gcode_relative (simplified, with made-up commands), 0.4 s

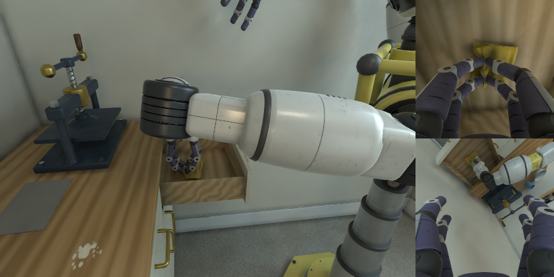R 654 87 1360, 39 42 -82, -20 91 37, 202, tips 29 -117 235, 29 116 235, -29 116 235, -29 -116 235. L 764 277 710, 0 0 -100, -80 -61 0, 0, tips 30 12 234, 29 -13 235, -29 -13 234, -29 14 234. Camera 82 948 1350, 56 -69 -46, -78 -62 -1

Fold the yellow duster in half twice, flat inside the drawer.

T2 G91 G1 X-6.9 Y-3.8 Z-2.7 A0.0 B0.0 C-3.7 S0.1
